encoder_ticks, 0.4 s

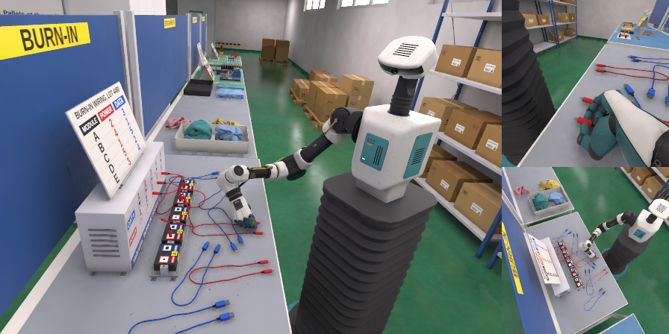R joints 9 33 93 82 -103 -41, 334 -269 850, -49 24 -84, 44 90 0, 0, tips 18 35 106, 19 56 107, 7 44 64, -10 41 58, -22 41 52. Torso joints 401. Base. Camera 945 538 1619, -51 -74 -44, -84 54 8
2145,2428,3104,2985,880,1585,0,18,35,106,19,56,107,7,44,64,-10,41,58,-22,41,52,401,0,0,2048

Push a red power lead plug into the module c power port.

2167,2474,3203,3059,863,1704,0,19,42,103,21,49,104,7,45,62,-10,42,56,-22,42,51,402,0,0,2048
